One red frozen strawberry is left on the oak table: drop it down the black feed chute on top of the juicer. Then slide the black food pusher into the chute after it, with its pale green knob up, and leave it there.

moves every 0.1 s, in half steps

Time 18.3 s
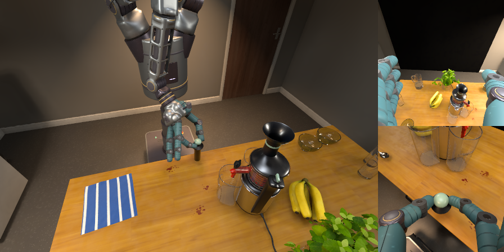C542 R510665407557570456439500421031t500469732i537664707m500529735r463664706e479495453 L603497433523525406403495475202t500620732i537383734m500383734r463383734e534420600

Rt500507497i500496504m500489496r500495505
Rt500511496i500490508m500482493r500491508
R499488502t500512496i500488510m500481493r500490508
R499474502t500512496i500490508m500481493r500490508e490480501
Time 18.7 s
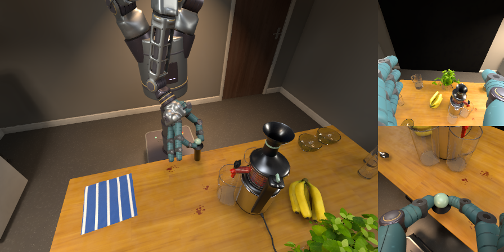C542 R510665407557570456439500421029t500470732i537656714m500528734r463656713e479494453 L603497433523525406403495475202t500620732i537383734m500383734r463383734e534420600

R501456498i500490508r500490507
R503440495i500490507r500489507
R508426491i500490507r500489507
R515414488i500495503r500489507
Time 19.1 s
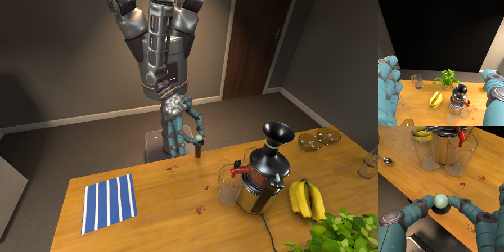C542 R511654406557570456439500421029t500470732i537644723m500528734r463644721e476483456 L603497433523524406403495475202t500620732i537383734m500383734r463383734e534420600

R518406483i500494503r500489506
R523396479r500489506
R526390474i500494503r500489506
R530388472500502500500i500492504r500491505e454410541
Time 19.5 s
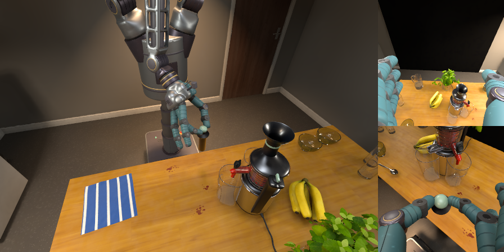C542 R516634402557570456439500421029t500470732i537637726m500528734r463631729e470464464 L603497433523524406403495475202t500620732i537383734m500383734r463383734e534420599

R532390469e453420539
R534390470498502499500i500493504r500496502e453428539
R535392468i500494503
R537394469
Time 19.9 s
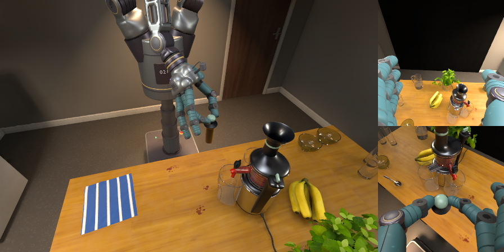C542 R524613395556570455437500422029t500470732i537629731m500528734r463625732e459448473 L603498433523524406403495475202t500620732i537383734m500383734r463383734e534420599

R539394466498502499500
R540394464
R543394464499502497500i500498500e448466514
R544398462e445474504
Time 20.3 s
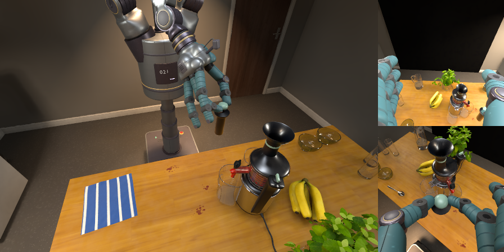C542 R533592387555570454436500423029t500470732i537626732m500528734r463624732e449438479 L603497433523524406403495475202t500620732i537383734m500383734r463383734e534420599

R545400460e450482496
R547402457497502498500e453490488
R551404455e455498478
R555410457
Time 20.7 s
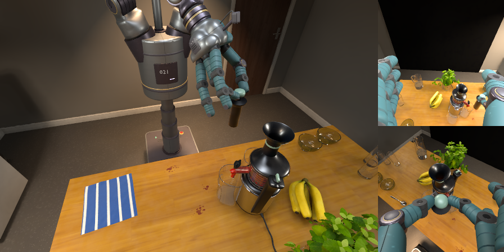C542 R543573378554570453435499424029t500470732i537624732m500528734r463624732e439435478 L603497433523524406403495475202t500620732i537383734m500383734r463383734e534420599

R558412452499500497500
R563420448
R565434445498500496500
R568454444498500496500
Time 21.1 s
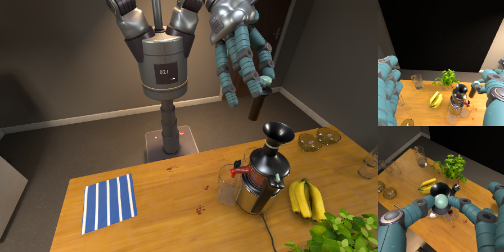C542 R556557368553570453434500425029t500470732i537624732m500528734r463624732e435439470 L603497433523524406403495475202t500620732i537383734m500383734r463383734e534420600

R564478449
R557498456
R545514467496500495500
R534520477
